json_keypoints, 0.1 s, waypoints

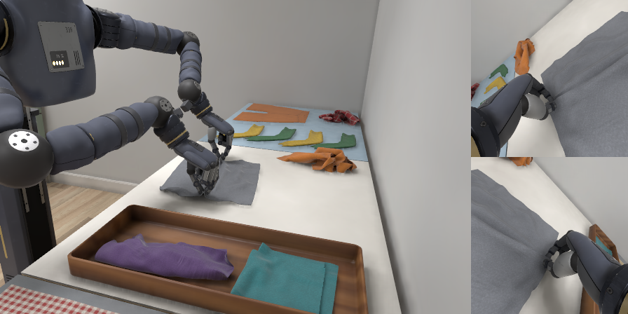R 497 -8 26, 1 0 -100, 99 16 1, 0, tips 16 40 122, 17 56 124, 7 45 63, -10 43 56, -22 42 51. L 455 251 26, 1 -1 -100, -99 -13 -1, 0, tips 17 -41 123, 16 -55 124, 7 -45 63, -10 -43 56, -22 -42 51. Base. Camera 780 -745 401, -25 91 -34, 96 28 4
{"right": {"points": [495.7, -8.3, 145.6, 487.0, -9.4, 25.5, 506.7, -6.2, 25.7], "thumb": [15.9, 40.4, 122.3], "index": [16.5, 56.1, 123.6], "middle": [6.7, 44.9, 62.8], "ring": [-10.0, 43.1, 55.8], "little": [-22.0, 42.0, 50.7]}, "left": {"points": [454.0, 251.9, 145.7, 445.0, 249.4, 25.6, 464.8, 252.1, 25.8], "thumb": [16.6, -40.6, 123.0], "index": [16.4, -55.3, 123.9], "middle": [6.8, -44.5, 62.5], "ring": [-9.8, -43.2, 56.1], "little": [-21.7, -41.7, 51.1]}, "base": [0.0, 0.0, 0.000]}

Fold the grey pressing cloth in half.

{"right": {"points": [506.7, -5.8, 179.1, 497.8, -7.1, 59.0, 517.6, -4.1, 59.1], "thumb": [16.3, 51.1, 118.3], "index": [18.3, 45.2, 119.4], "middle": [6.7, 44.9, 62.7], "ring": [-10.1, 43.4, 55.6], "little": [-21.1, 40.3, 52.0]}, "left": {"points": [454.1, 251.6, 179.3, 444.9, 249.5, 59.2, 464.7, 252.1, 59.3], "thumb": [16.7, -53.1, 118.0], "index": [18.6, -43.3, 118.9], "middle": [6.8, -44.6, 63.0], "ring": [-9.9, -43.4, 56.0], "little": [-21.3, -41.7, 51.0]}, "base": [0.0, 0.0, 0.001]}
